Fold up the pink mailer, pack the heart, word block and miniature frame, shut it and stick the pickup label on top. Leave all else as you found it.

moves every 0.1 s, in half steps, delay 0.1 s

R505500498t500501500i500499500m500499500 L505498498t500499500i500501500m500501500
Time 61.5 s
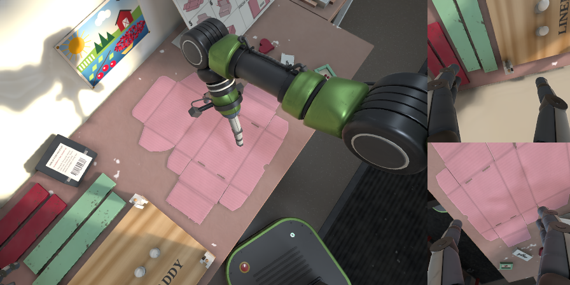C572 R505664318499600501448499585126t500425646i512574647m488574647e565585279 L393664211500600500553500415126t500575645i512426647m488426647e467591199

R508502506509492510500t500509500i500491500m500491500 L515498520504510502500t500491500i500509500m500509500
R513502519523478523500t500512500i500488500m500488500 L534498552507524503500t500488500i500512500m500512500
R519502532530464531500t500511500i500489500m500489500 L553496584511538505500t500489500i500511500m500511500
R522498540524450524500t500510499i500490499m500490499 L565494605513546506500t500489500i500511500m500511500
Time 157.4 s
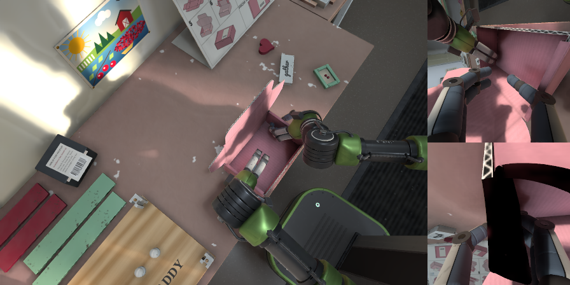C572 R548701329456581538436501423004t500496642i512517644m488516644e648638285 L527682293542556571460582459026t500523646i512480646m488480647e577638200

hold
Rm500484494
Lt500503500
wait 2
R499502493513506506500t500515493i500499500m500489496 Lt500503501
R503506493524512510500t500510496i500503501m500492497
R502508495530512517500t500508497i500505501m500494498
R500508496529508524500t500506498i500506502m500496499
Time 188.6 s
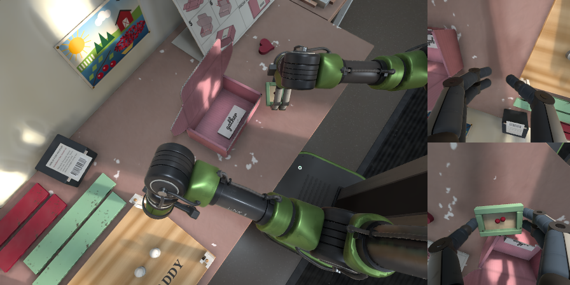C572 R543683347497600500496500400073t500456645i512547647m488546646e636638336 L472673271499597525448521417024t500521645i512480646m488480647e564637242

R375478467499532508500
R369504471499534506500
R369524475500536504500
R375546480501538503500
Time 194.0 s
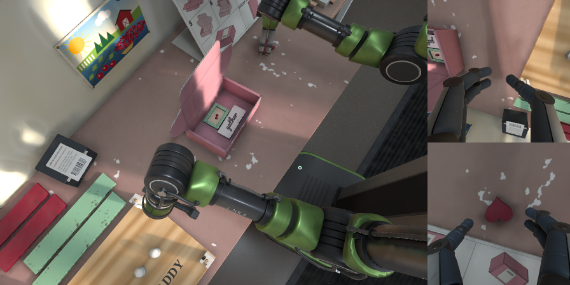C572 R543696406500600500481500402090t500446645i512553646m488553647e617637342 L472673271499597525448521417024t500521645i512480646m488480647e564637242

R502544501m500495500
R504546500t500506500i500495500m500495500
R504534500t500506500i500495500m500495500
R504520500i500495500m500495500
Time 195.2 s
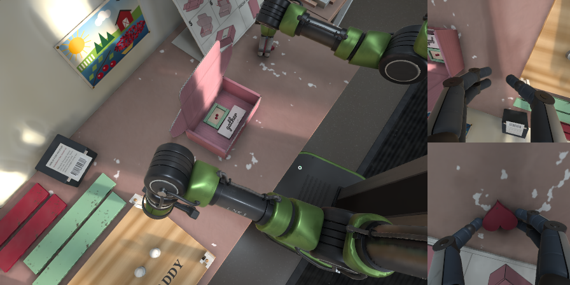C572 R543703406500600500481500402055t500464645i512535646m488537647e617637342 L472673271499597525448521417024t500521645i512480646m488480647e564637242

Rt500499500i500495500m500501500
Rt500504500i500498500m500497500
Rt500512498i500495499m500492499
R502500501t500518496i500491498m500487498
R502490501t500517496i500489498
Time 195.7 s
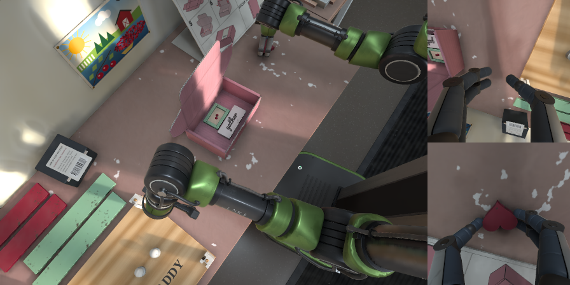C572 R543703406500600500481500402053t500465645i512533647m488537647e617637342 L472673271499597525448521417024t500521645i512480646m488480647e564637242

R502476501i500488498m500486498
R504450500
R504432500
R504442500
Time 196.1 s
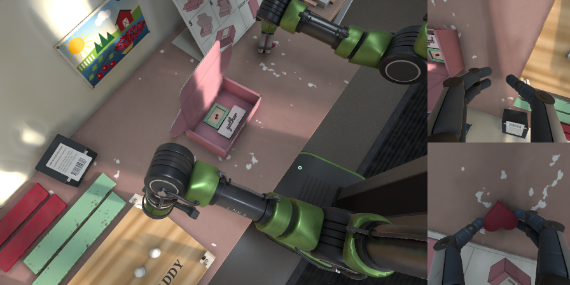C572 R542698406500600500481500402052t500466645i512533647m488537647e617637342 L472673271499597525448521417024t500521645i512480646m488480647e564637242

hold
hold
R502496501
hold
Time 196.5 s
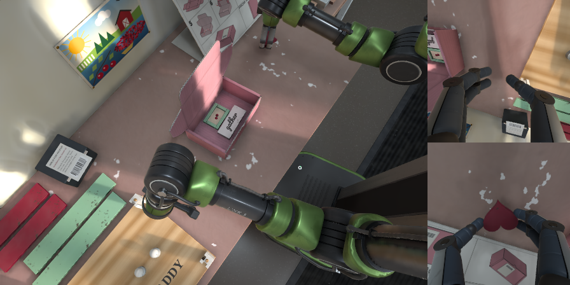C572 R543692406500600500481500402052t500466645i512533647m488537647e617637342 L472673271499597525448521417024t500521645i512480646m488480647e564637242

hold
R480486456499504502500 Lt500501500i500499500m500499500
R457470413500508504500
R439458379501510507500
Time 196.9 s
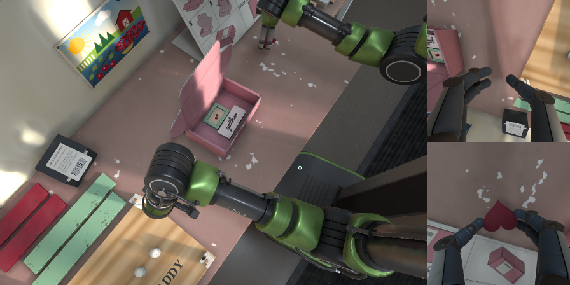C572 R541691403499600500480500402052t500466645i512533647m488537647e617637342 L472673272499597525448521417025t500522645i512480646m488480647e564637242

R434454366501512507500
R431456363499512506500
R430460360499514508500
R431468358499514506500
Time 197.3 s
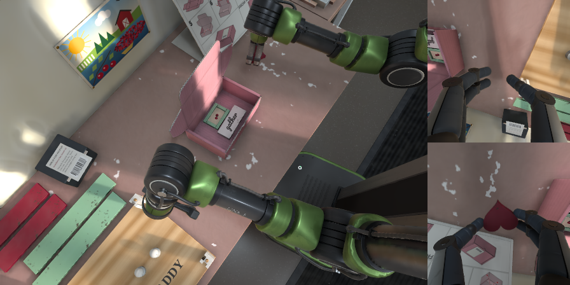C572 R529684381496600501474500403052t500466645i512533647m488537647e615637340 L472673271499597525448521417026t500522646i512479646m488479647e564637242

R434478357499514506500
R437492361498516504500
R440508362498516504500
R449532368497518501500
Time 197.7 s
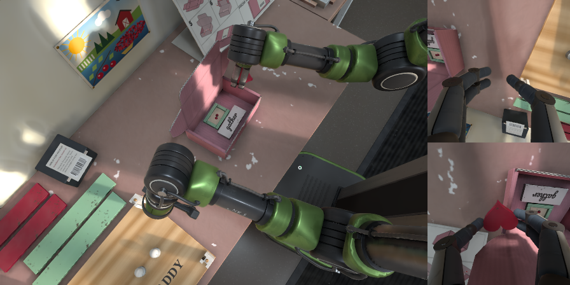C572 R518680359493600502466499406052t500466645i512533647m488537647e607636337 L472673271499597525448521417026t500522646i512479646m488479647e564637242

R457556374497520501500
R467580381497524497500
R476590391496526494500
R488578423499522493500
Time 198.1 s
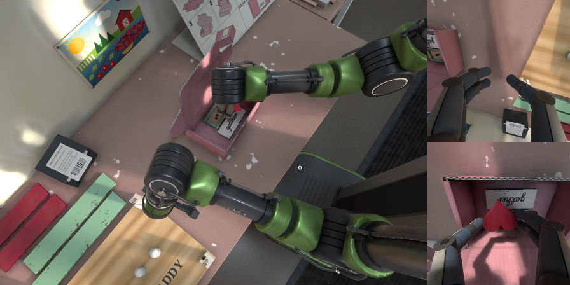C572 R511690338494600502455499411052t500466645i512533647m488537647e597633332 L472673271499597525448521417026t500522646i512479646m488479647e564637242

R496554459498514495500
R502530486
hold
hold
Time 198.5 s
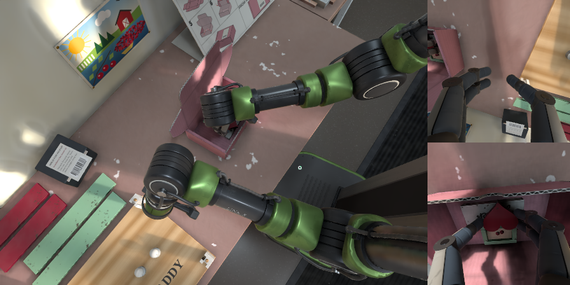C572 R509698331497600502448500415052t500466645i512533647m488537647e590630328 L472673271499597525448521417026t500522646i512479646m488479647e564637242

hold
hold
Rt500511498i500491498m500489498
Rt500504500i500497500m500496500
R504500500t500499500i500501500m500501500
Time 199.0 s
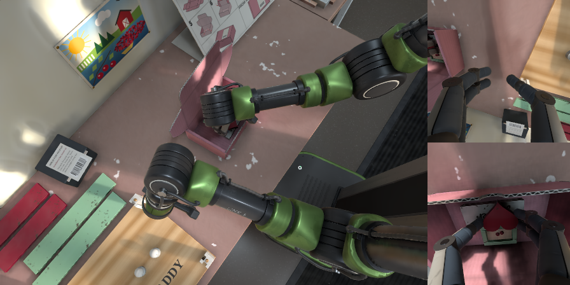C572 R509699331497600501448500415052t500466645i512533646m488537646e590630328 L472673271499597525448521417026t500522646i512479646m488479647e564637242

Rt500498500i500502500m500502500
Rt500497500i500504500m500503500
Rt500496500i500504500m500504500
Rt500490500i500510500m500509500
Rt500492500i500508500m500506500
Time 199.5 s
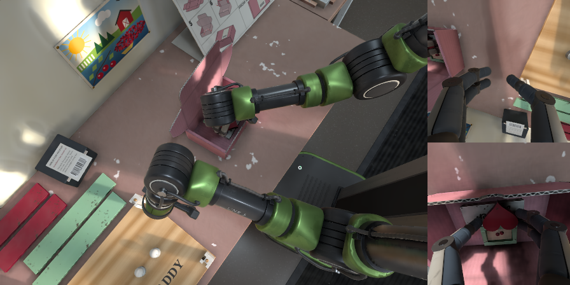C572 R509699331497600501448500415060t500462645i512537647m488540647e590630328 L472673271499597525448521417026t500522646i512479646m488479647e564637242

Ri500507500m500503500
hold
R504498502i500501500
R504492502
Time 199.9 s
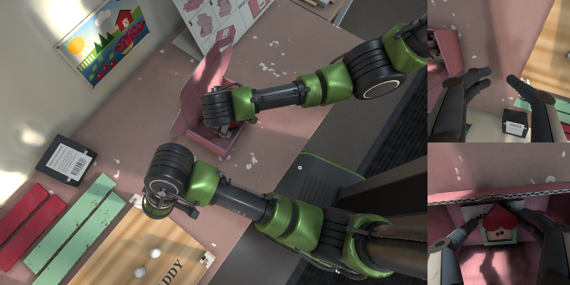C572 R509699331497600501448500415073t500455645i512545647m488545647e590630328 L472673271499597525448521417026t500522646i512479646m488479647e564637242

R502482501
R502460501500494511500
R505438504497490521500
R515426515493496532500
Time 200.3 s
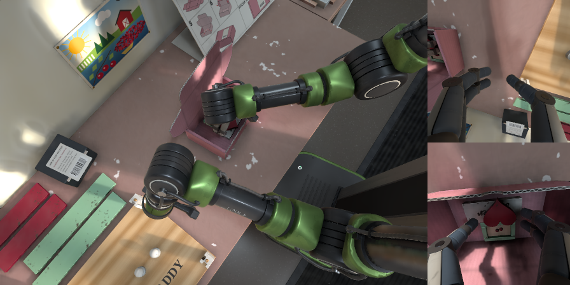C572 R509695331494600501449498414073t500455645i512545647m488545647e591630329 L472673271499597525448521417026t500522646i512479646m488479647e564637242

R527424527488508538500
R541430542483524543500
R551434553480536546500
R559438561476546549500
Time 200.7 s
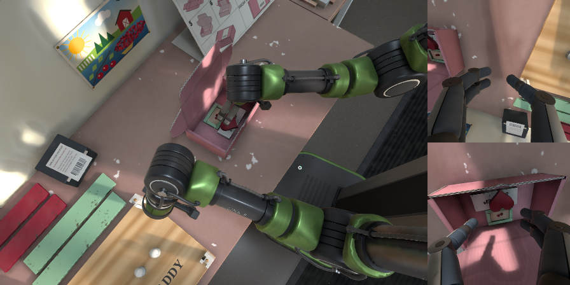C572 R512682335473596496447481418073t500455645i512545647m488545647e605635332 L472673271499597525448521417026t500522646i512479646m488479647e564637242

R560446561475548546500
R547462547481536533500
hold
hold
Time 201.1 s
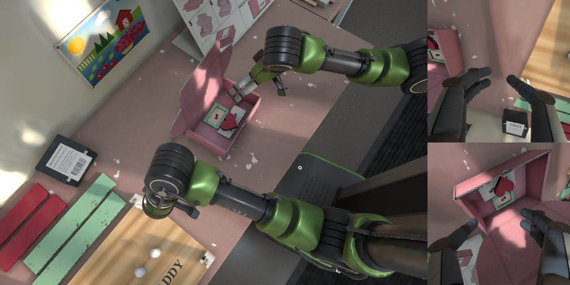C572 R520674344451587493436458435073t500455645i512545647m488545647e623638335 L472673272499597525448521417026t500522646i512479646m488479647e564637242

R504500502499504502500
hold
hold
hold
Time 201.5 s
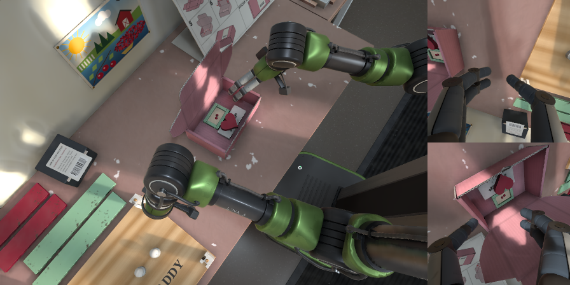C572 R520673345449586494435457437073t500455645i512545647m488545647e625638335 L472673271499597525448521417026t500522646i512479646m488479647e564637242

R503488514507476499500t500509500i500492500m500492500 L506490520498520504500
R498476525514454497500t500512500i500488500m500488500 L505480539499538506500
R495466537519436497500t500512500i500488500m500488500 L505472554499554508500
R493462541521430496500t500512500i500488500m500488500 L505470559500558509500
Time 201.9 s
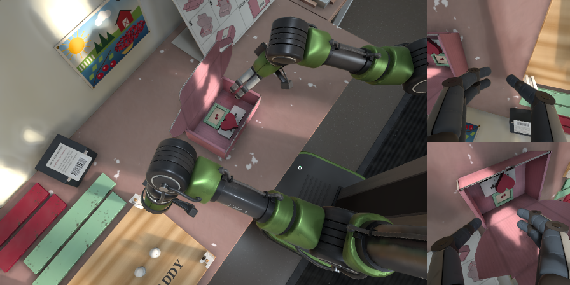C572 R520671347451587490445460427057t500463645i512537647m488537647e625638335 L472671275500597525438519424026t500522646i512479646m488479647e564637242

R494462543522428494500t500512500i500488500m500488500 L506468562500560509500
R492462542524428495500t500510500i500488500m500488500 L508468562500560511500
R493462541524428495500t500504499i500497499m500496499 L508468562500562511500
R491462540524428495500t500502500i500497500m500497500 L508468562500562511500
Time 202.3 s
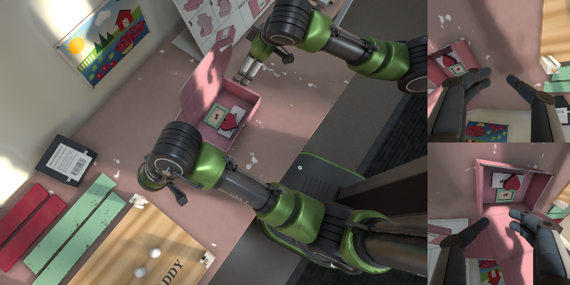C572 R518665353459589482478471407031t500476645i512524647m488524647e623638336 L473666285504597524415515449026t500522646i512479646m488479647e563637244

R490462542524428495500t500503499i500497499m500497499 L506468562500560511500
R490464542524426495500t500509498i500492499m500493499 L506468562500560511500
R488466543525426493500t500501500i500499500m500499500 L508468562500560511500
R486470542525426493500t500505499i500496499m500495499 L508468562498560510500
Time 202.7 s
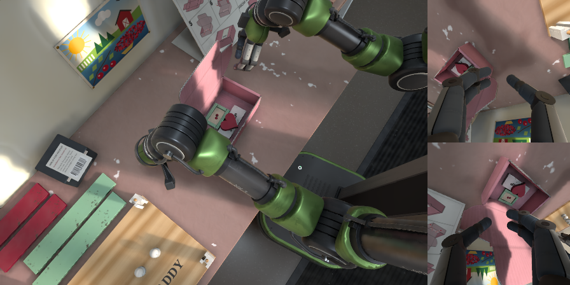C572 R516658360470593479517484403022t500481644i512520646m488520646e619638337 L473661295506598521402510481026t500522646i512479646m488479647e562636246

R484472541525428493500t500496502i500502501m500501501 L508468562500560511500
R482476540525428493500 L508468562499560513500
R478478541525428493500 L509470563499560513500
R478482541522430494500 L508470560500556511500
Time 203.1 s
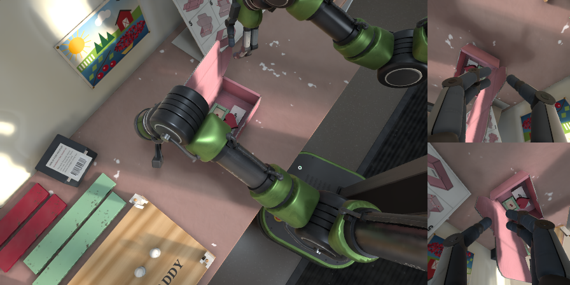C572 R513654366482597482554495416025t500479645i512520646m488520647e613637339 L474656305507598518401504515026t500522646i512479646m488479647e559636249

R483488530515450496500 L507478544499540508500
R493496516510472498500 L505488524500522504500
hold
R504500502
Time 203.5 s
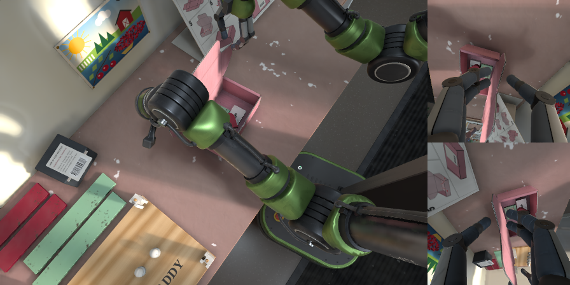C572 R510652371489598487575500433026t500478646i512521647m488520647e608636342 L474652311506599516407500536026t500522646i512479646m488479647e556635252

hold
hold
R503526499t500506500i500495500m500495500 L505526509500502500500t500495500i500504500m500505500
R502552496499502502500 L505550513
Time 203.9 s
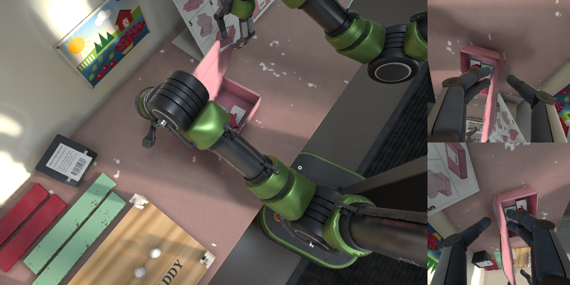C572 R511652371489599487575500434026t500478646i512521647m488520647e608636342 L474652311506598516407500536026t500522646i512479646m488479647e556635252

R501570492t500506500i500495500m500494500 L508568517t500495500i500504500m500505500
R500568491t500506500i500495500m500494500 L507566514t500495500i500505500m500505500
R499548493t500506500i500495500m500494500 L507548510t500495500m500505500
Rt500500499i500495500m500494500 L507528505t500495500i500505500m500505500
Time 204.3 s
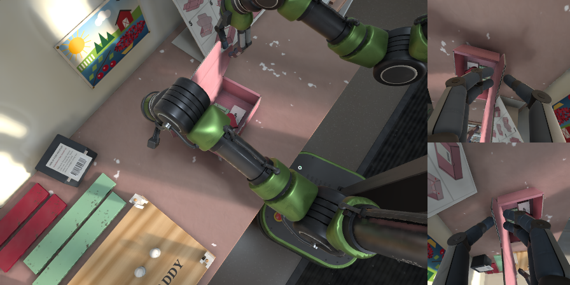C572 R510662370488598487574500433012t500485646i512515647m488514647e611636341 L475662314507598516407500537014t500516646i512484646m488485647e558635251

Rt500498500i500495500m500494500 Lt500495500i500505500m500505500
Rt500497500i500495500m500494500 Lt500495500i500505500m500505500
Ri500495500m500494500 Lt500500499i500505500m500505500
R504502500500504500500i500495500 L504500500500498500500t500501500i500505500m500505500
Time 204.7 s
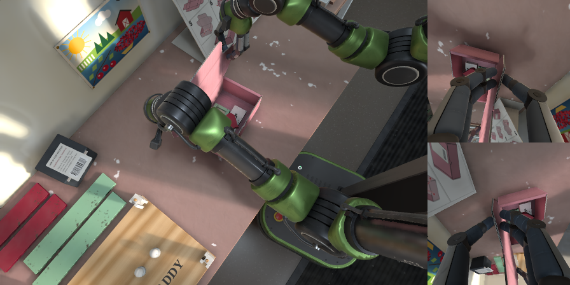C572 R510664370488598487574500433007t500485646i512509647m488507647e612637340 L475664314506598516407500537004t500511646i512489647m488490647e559636250

R510502493498524499500t500504499i500498499m500497499 L512500499501476498500t500502500i500505500m500500499
R515502487495548498500t500512495i500493496m500492495 L521502496501452494500i500502500m500501499
R519502482492568499500t500521490i500487493m500486492 L528502495501434492500t500490496i500505497m500507497
R520502478490576498500t500524487i500484491m500481489 L531502494502426490500t500481491i500511494m500515494
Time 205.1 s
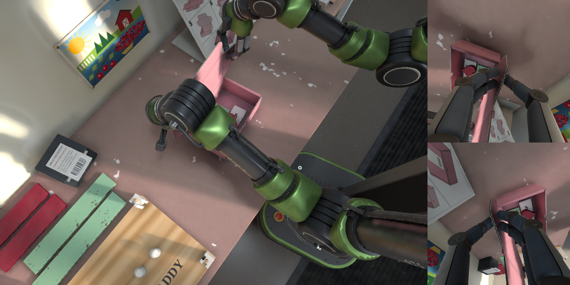C572 R511664369487598487563498423000t500487645i512504645m488506647e612637340 L476664314506598518403502522003t500513646i512494647m488492646e560636250

R519502476488578503500t500521489i500488494m500480489 L532502497507422490500t500474486i500516491m500520491
R519504471484578506500m500479489 L536504498511422490500t500477487i500513493m500520490
R518506469483578510500 L537506501516422489500m500520490
R518508469481576513500 L540508502520424489500
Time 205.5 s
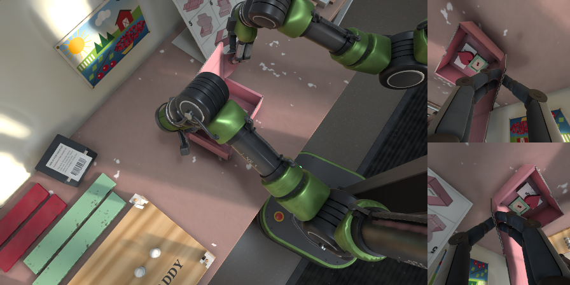C572 R514664365480597487525492404000t500489644i512501644m488505646e613637338 L481664313503597524402508480000t500510644i512497644m488493646e563636249

R516510468479574519500i500488494m500481490 L540510502526426490500
R514512467477570527500 L540512504534430491500i500513493
R514516467475568533500 L539514506540432494500
R514518467475566537500 L539516506544434493500
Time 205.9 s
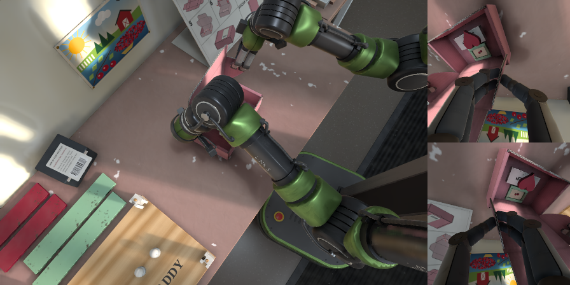C572 R515665360464592488486482403000t500489644i512502644m488504646e617638337 L486665313495592538418518445000t500509644i512496644m488494646e568637246

R513518464474566539500i500486492 L539518506546434494500t500480489i500515492
R514518467478562541500 L539518506547438497500
R520524469488544543500 L538524499542456508500
R526530474503524543500 L536528494536476522500
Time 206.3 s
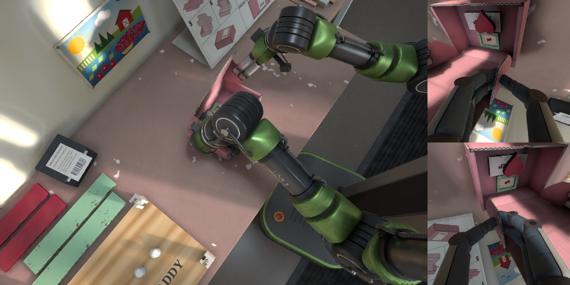C572 R517667355442581494459464416000t500490643i512504645m488504646e628638335 L491668314480581555443536427000t500509643i512495645m488494646e576638239

R529534478516508542500t500518491i500483491 L536534487529492533500i500517491
R530536481522502540500 L534536487527498538500
R528538482524500541500 L532540486526500540500
R527540483524498541500 L530542487526500540500
